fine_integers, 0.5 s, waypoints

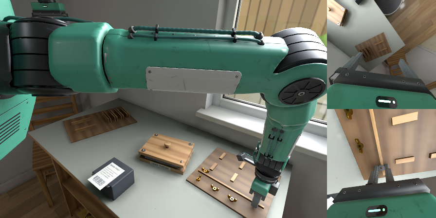R 190 -792 26, 0 1 -100, 75 -67 -1, 19. L 606 19 541, 0 0 -100, 0 100 0, 110. Base. Camera -252 -444 614, 90 -1 -45, -1 -100 1
18990,-79157,2557,-28607,-12828,-1,1925,60611,1892,54051,14,-31392,-35,11000,0,0,0

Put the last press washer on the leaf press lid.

19970,-77500,5462,-28628,-12836,-27,1722,60607,1927,54072,19,-31400,-30,11000,-1,11,7
